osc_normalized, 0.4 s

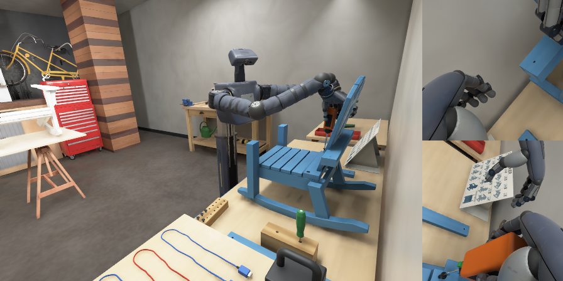R 602 65 411, 6 2 -100, 7 100 2, 37, tips 15 21 124, 21 71 125, 4 75 126, -14 66 121, -27 68 109. L 598 242 398, 0 0 -100, -99 13 0, 73, tips 15 -3 124, 21 -91 126, 4 -91 125, -13 -91 121, -28 -93 108. Base. Camera 1036 -1052 664, -75 59 -30, 63 77 -7

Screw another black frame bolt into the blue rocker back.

[-0.002, -0.002, -0.028, 0.000, 0.000, 0.000, 0.54, 0.000, 0.008, -0.007, 0.000, 0.000, 0.000, -0.001, -0.008, -0.002, 0.000, 0.000, 0.000, 0.000, 0.000, 0.000, 0.000, 0.000, 0.000, 0.000, 0.000, 0.000, -0.53, 0.000, 0.000, 0.000, 0.000, 0.000, 0.000, 0.000, 0.000, 0.000, 0.000, 0.000, 0.000, 0.000, 0.000, 0.000, 0.000, 0.000, 0.000]
